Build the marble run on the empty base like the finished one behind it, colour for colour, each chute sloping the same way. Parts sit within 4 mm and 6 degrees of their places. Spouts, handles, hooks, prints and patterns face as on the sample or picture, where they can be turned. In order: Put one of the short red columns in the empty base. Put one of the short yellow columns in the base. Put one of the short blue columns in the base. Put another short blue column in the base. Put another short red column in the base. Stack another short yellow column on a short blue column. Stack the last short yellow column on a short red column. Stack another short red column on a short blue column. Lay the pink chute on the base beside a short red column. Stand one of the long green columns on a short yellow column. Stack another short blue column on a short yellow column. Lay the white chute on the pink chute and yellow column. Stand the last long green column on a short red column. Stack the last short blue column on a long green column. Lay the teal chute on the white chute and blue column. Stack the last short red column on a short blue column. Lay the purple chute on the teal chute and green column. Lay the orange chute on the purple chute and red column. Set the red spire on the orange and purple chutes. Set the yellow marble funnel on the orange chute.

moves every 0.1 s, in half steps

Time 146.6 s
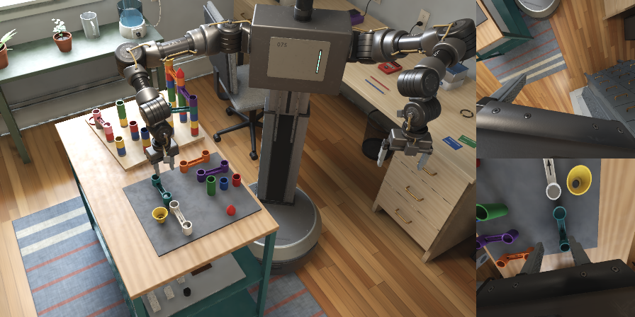C546 R438808530500600501416500446048e409718577 L629741481500600499599500488110e662663527

R545540399500504500500
R545544399
R545548399499504502500
R542550405
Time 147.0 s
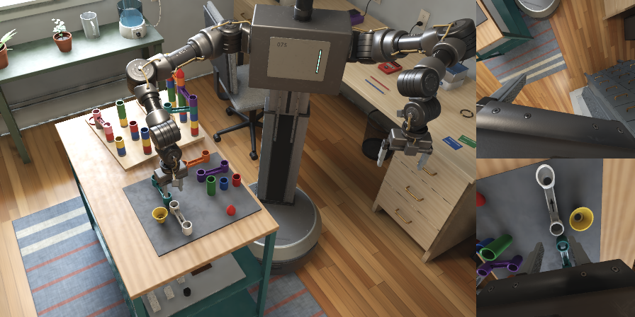C546 R447816511500600501414500448048e421723558 L628741481500600499599499488110e662663527

R538554412498504499500
R529552434
R517550455
R506538476
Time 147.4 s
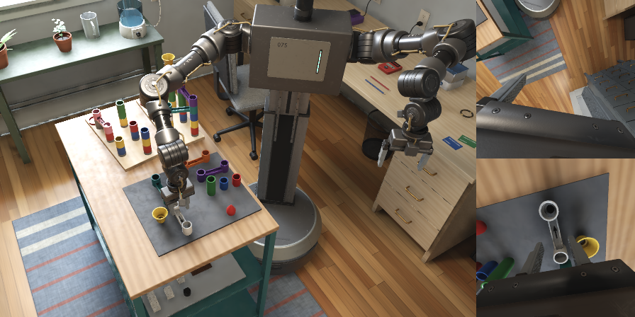C546 R453825499500600500414500449048e432729546 L629742481500600499599500488110e662663528

R500528491
R497516496
hold
hold
hold
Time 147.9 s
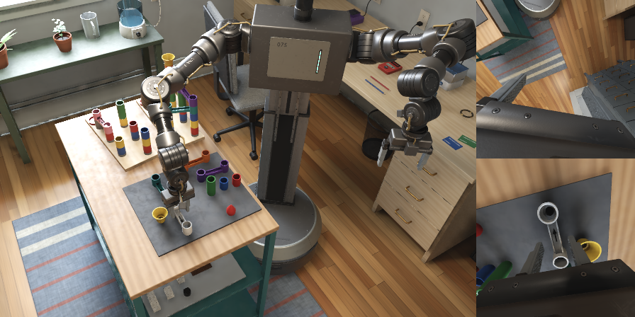C546 R453827499500600500414500449048e434731546 L629741481500600499599500488110e662663527

R500518496
R500534496502500501500
R500546496
R499548493
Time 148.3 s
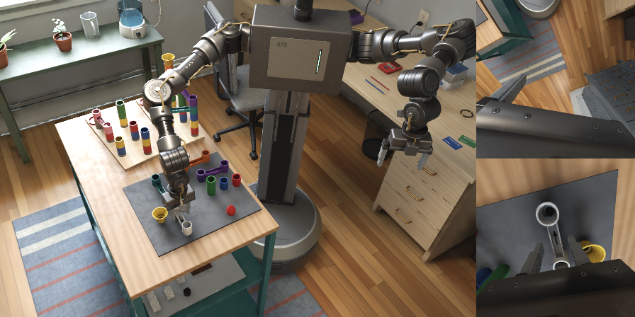C546 R453832499500600500414500449048e435734545 L629741481500600499599500488110e662663527

R500542496
R499532497
R498518495
hold
